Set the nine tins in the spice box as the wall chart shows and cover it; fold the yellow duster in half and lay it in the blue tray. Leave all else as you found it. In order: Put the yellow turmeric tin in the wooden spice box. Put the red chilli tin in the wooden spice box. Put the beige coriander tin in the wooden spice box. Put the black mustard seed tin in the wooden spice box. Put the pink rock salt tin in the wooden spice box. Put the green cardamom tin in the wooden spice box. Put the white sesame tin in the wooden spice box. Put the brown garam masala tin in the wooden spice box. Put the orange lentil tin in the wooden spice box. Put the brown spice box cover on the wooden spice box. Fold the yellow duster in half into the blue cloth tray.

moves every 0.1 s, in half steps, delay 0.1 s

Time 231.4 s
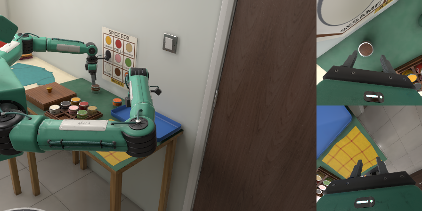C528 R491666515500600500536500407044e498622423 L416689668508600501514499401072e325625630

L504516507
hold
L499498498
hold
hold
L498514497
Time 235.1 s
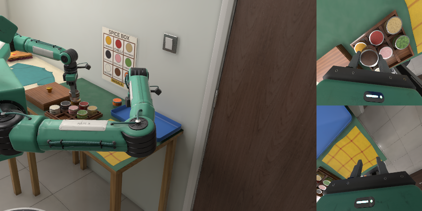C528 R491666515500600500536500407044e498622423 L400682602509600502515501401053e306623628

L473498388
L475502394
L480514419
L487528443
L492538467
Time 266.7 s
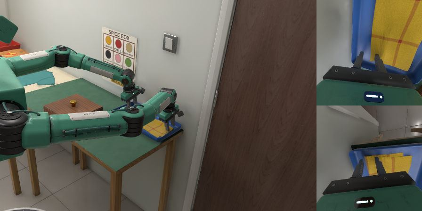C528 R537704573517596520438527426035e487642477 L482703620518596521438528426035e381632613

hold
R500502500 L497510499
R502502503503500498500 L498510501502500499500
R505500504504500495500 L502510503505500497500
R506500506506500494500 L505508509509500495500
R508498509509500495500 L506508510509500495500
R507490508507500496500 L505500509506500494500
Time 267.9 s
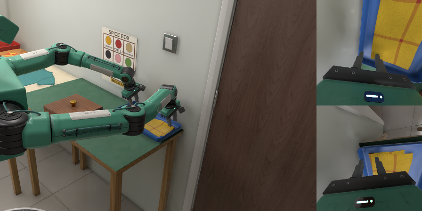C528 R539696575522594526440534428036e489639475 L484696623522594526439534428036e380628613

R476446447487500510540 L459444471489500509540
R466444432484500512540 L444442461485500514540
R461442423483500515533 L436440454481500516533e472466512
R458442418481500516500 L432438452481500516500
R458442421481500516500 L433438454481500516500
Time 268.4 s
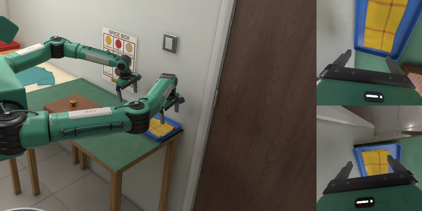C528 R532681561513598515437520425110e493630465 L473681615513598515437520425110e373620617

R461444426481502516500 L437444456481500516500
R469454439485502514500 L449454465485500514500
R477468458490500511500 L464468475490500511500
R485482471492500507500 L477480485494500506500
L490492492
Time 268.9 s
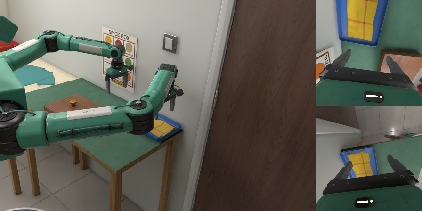C528 R523668544501600501436502423110e496623454 L459668605501600501435502424110e366614619

R498496497 L495496496498500501500
hold
hold
hold
hold
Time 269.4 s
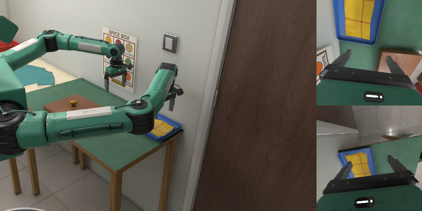C528 R523667543500600500436500423110e496622454 L457667604500600500435500424110e365614620

hold
hold
hold
hold
hold
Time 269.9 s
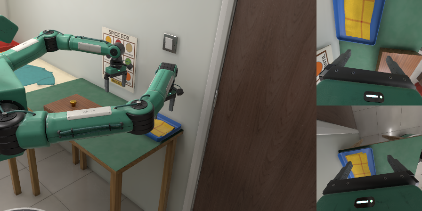C528 R523667543500600500436500423110e496622454 L457667604500600500435500424110e365614620

done
